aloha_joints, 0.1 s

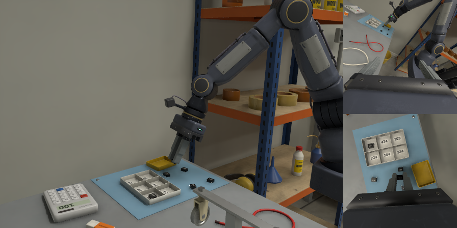R joints 7 25 -46 101 34 27 127, 429 -534 55, 39 -15 -91, -36 -93 0, 17. L joints -2 28 -1 98 44 81 85, 408 40 220, -29 -87 -40, -91 12 40, 110. Torso joints 496. Camera 1115 14 414, -75 -62 -25, -64 77 2
[-0.032, 0.480, -0.012, 1.703, 0.768, 1.410, 1.476, 1.00, 0.130, 0.437, -0.797, 1.763, 0.593, 0.465, 2.211, 0.15, 0.496]

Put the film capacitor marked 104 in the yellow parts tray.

[-0.032, 0.480, -0.012, 1.703, 0.768, 1.410, 1.477, 1.00, 0.279, 0.439, -0.748, 1.681, 0.639, 0.537, 2.104, 0.00, 0.496]
